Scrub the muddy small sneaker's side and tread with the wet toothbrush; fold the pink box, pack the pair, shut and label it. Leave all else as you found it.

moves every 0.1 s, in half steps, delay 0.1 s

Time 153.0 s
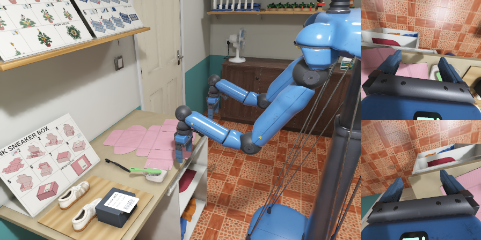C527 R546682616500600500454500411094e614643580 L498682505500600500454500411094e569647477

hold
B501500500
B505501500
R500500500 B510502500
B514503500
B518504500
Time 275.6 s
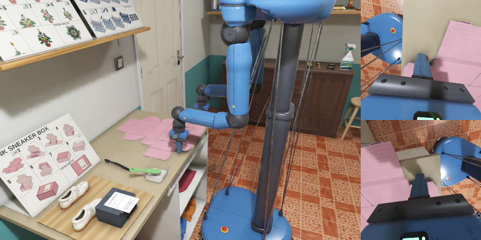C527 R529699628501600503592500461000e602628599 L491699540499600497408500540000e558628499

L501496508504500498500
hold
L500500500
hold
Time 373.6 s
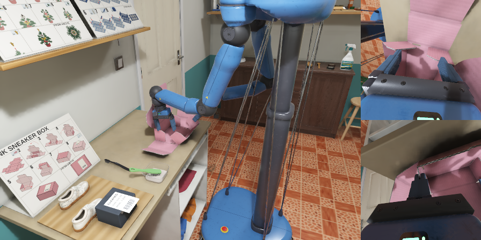C527 R515685608445580524449490415002e625623607 L473679568519598497411518542094e526623522

R488500498500490480500
R481500501500482470500
R475500502501476461500
R470502502498472455500
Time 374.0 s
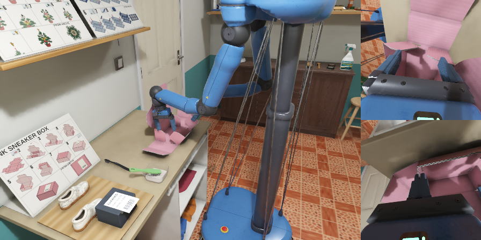C527 R512685608458589519457499410002e618625605 L473679568519598497411518542094e526623522

R470506502496468454500
R473508503493468457500
R475510502492470460500
R477510503490476465500
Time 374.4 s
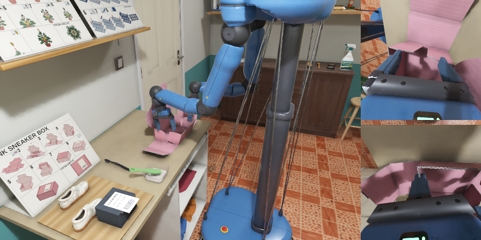C527 R507685608488599509480506402002e596628602 L473679568519598497411518542094e526623522

R483510505488486472500
R489506505494494485500
R496504502
hold
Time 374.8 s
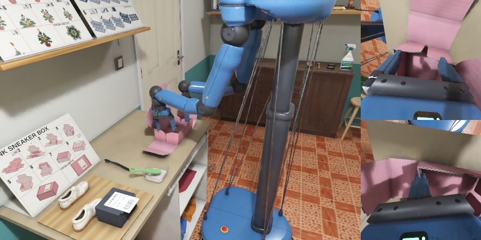C527 R504686608505600502491503400002e580627603 L473679568519598497411518542094e526623522

hold
hold
L502508499500502504500
L502512499500504511500
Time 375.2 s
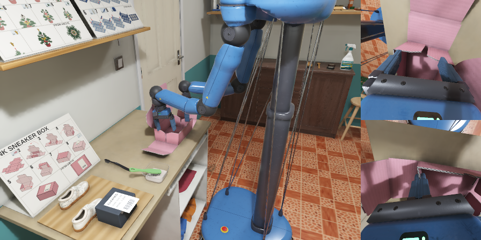C527 R504686608505600503491503400002e581627603 L473679568518598497411517542094e526623522

L503514497501504513500
L503514497501504513500
L502512499500502511500
L502510499499502509500
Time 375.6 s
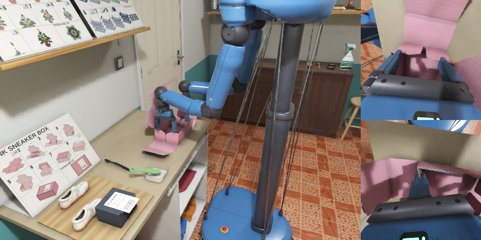C527 R504686608505600503491503400002e581627603 L473681568506600498410506544094e531625519

L502510499500502504500
L502508499501500502500
L503508501500494500500
L503508503499490498500
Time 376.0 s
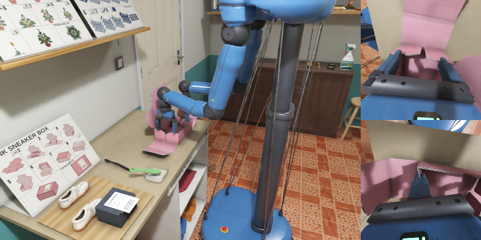C527 R504686608505600503491503400002e581627603 L473681568501600499410501544094e534626517

L503508503
hold
hold
hold
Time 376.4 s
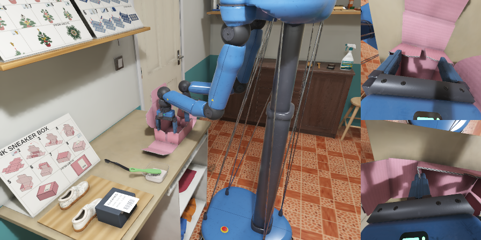C527 R504686608505600502491503400002e581627603 L473681568501600499408502540094e534626518

R498504501498500501524
hold
hold
hold
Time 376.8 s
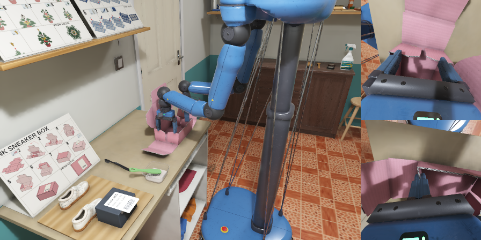C527 R504686608505600502491502400003e580627603 L473681568501600499408502540094e534626518

hold
hold
R499492503500500500504
R500480504
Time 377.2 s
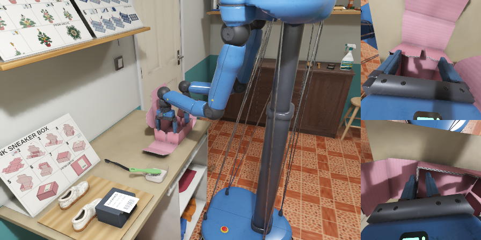C527 R504686609505600502491502400030e581627603 L473681568501600499408502540094e534626518

R501464508496500502500 L500508500500500500494
R502450510491500504500 L500510500
R502446532483506511500 L500512500500500500489
R502444571477516518500 L498514501
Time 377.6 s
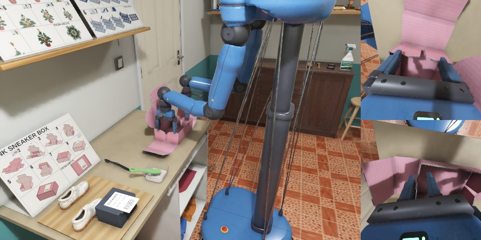C527 R504677611501600497490497401030e582627603 L473682569501600499408501540091e534626518

R505456600475524517505
R512476612472526512500
R518498614469524509512
R522516610467524505500
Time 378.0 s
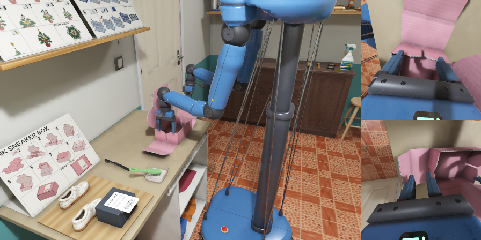C527 R507669633487596477475474407030e583627608 L473682569501600499408501540083e533626518

R521520595470522502511
R516518574474516500500
R510512546483510501500
R504504520
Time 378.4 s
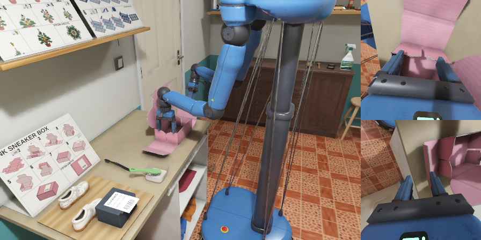C527 R511673652481589458463454419045e578625618 L473682569501600499408501540083e534626518

hold
hold
hold
L500512500500500500500
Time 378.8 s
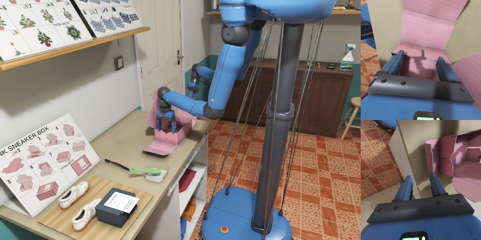C527 R512673653480588458462453420045e578625620 L473682569501600499408501540083e534626518

hold
R496502500
hold
hold
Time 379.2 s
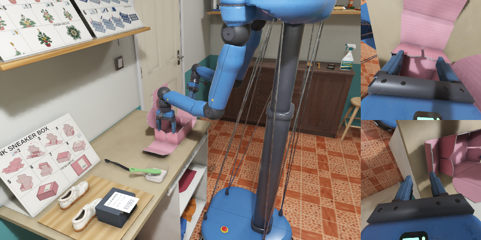C527 R511673653480588458462453420045e578625620 L473682569500600499408501540083e534626518

hold
R497536499480500509515
R496568495459500517520
R490570482455500521500
